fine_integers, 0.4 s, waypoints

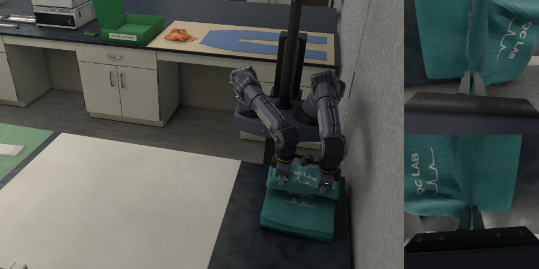R 596 50 152, -13 1 -99, 99 -2 -13, 5. L 601 203 151, -24 1 -97, -97 3 24, 7. Base. Camera 1856 63 1128, -82 -22 -53, -26 97 0
59568,4960,15162,-21745,-21256,1402,521,60113,20295,15107,20641,-21282,-2620,701,0,0,0

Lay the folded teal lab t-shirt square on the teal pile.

64241,4819,11294,-22767,-22159,-560,422,64860,20146,11345,21378,-21931,-1204,488,3,8,0
